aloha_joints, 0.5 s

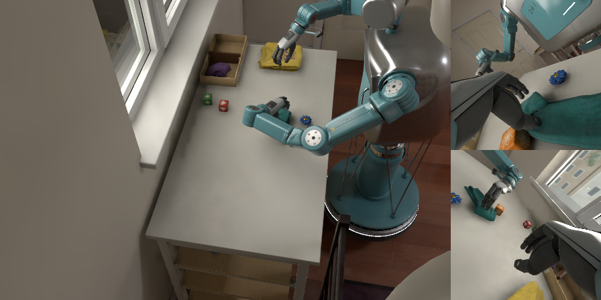R joints 29 61 -21 130 62 -59 8, 465 -224 114, 14 11 -98, 76 63 18, 26, tips 15 26 124, 21 67 125, 4 68 126. L joints 68 18 -64 61 119 -85 -92, 466 19 35, -25 -36 -90, 50 75 -44, 57, tips 15 -11 125, 21 -83 125, 4 -81 125. Torso joints 221. Base. Camera 496 1369 1423, 10 -63 -77, -99 -9 -6
[1.179, 0.308, -1.121, 1.062, 2.071, -1.483, -1.612, 0.59, 0.015, -0.011, 0.125, 0.021, -0.083, 0.125, 0.004, -0.081, 0.125, 0.503, 1.072, -0.360, 2.274, 1.080, -1.036, 0.134, 0.27, 0.015, 0.026, 0.124, 0.021, 0.067, 0.125, 0.004, 0.068, 0.126, 0.221, 0.000, 0.000, 0.000]

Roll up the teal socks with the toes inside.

[1.337, 0.362, -1.218, 1.372, 1.851, -1.412, -1.269, 0.59, 0.015, -0.010, 0.124, 0.021, -0.082, 0.125, 0.004, -0.082, 0.125, 0.503, 1.072, -0.360, 2.273, 1.081, -1.036, 0.133, 0.27, 0.015, 0.026, 0.124, 0.021, 0.067, 0.125, 0.004, 0.067, 0.126, 0.221, 0.000, 0.000, 0.000]
